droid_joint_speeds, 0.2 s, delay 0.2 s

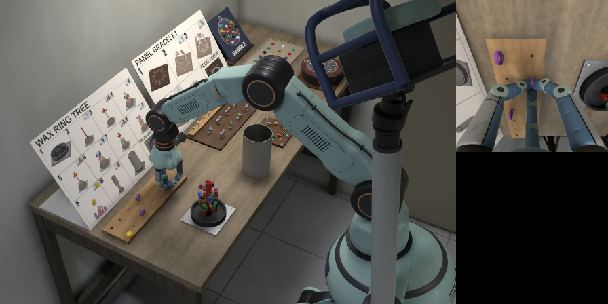R joints 1 38 82 1 50 -146, 562 -6 38, 1 1 -100, -81 59 0, 2, tips 0 -10 147, 7 4 147, -9 5 147. Torso joints 228. Base. Camera -63 1022 1186, 29 -70 -65, -92 -39 1

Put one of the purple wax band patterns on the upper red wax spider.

[0.00, 0.00, 0.01, 0.00, 0.00, 0.00, 1.00, 0.000, 0.000, 0.000, 0.000, 0.000, 0.000, 0.000, 0.000, 0.000, 0.000, 0.000, 0.000, 0.00]
